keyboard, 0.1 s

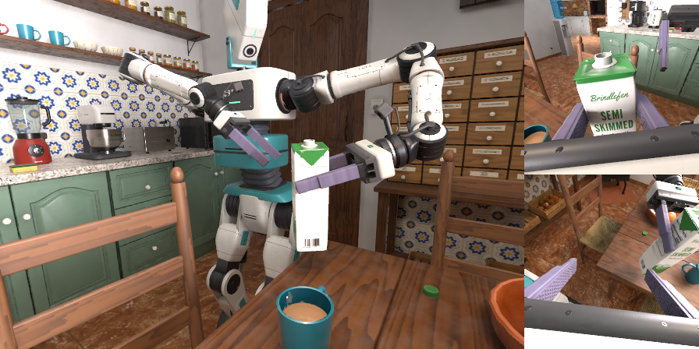R 19 90 728, 71 68 -19, -26 0 -97, 128. L 75 115 539, -96 29 6, 2 -13 99, 67. Camera 338, 0 19 98, 100 2 0

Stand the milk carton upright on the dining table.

R> d6 f11 s6 k1 e4 l3 L> d8 f3 w14 k2 e5 j1 x8
